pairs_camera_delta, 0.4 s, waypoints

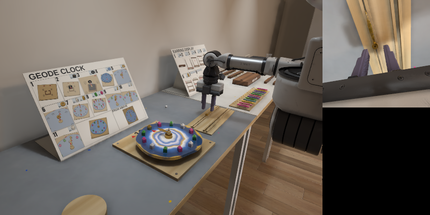R 217 -1 982, -1 92 39, 81 23 -54, 32. Base. Camera 426, 1 -92 -38

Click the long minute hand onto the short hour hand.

position x=-1 y=+23 z=+13 rotation rx=+0.0 ry=-0.1 rz=-0.1 | base forward=+0 left=+0 turn_left=+0.0
